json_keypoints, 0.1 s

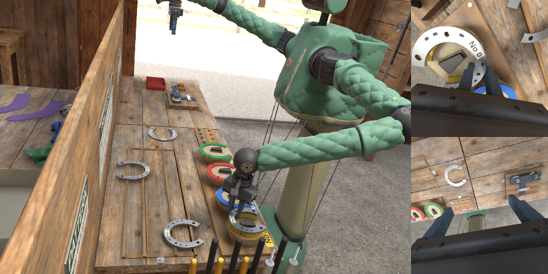R 755 -268 1370, 0 0 -100, 0 -100 0, 110. L 591 682 941, 0 -1 -100, 67 -74 0, 23. Base. Camera 977 1530 1664, -24 -86 -44, -97 19 15
{"right": {"points": [755.4, -267.9, 1490.3, 755.1, -203.3, 1370.2, 755.1, -333.3, 1370.5]}, "left": {"points": [591.4, 682.6, 1060.9, 605.6, 665.9, 941.0, 576.8, 697.4, 940.9]}, "base": [0.0, 0.0, 0.000]}

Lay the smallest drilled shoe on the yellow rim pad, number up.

{"right": {"points": [755.6, -268.1, 1490.3, 755.3, -203.3, 1370.2, 755.2, -333.3, 1370.4]}, "left": {"points": [590.0, 681.0, 1051.9, 597.3, 673.9, 931.9, 583.6, 688.6, 931.9]}}
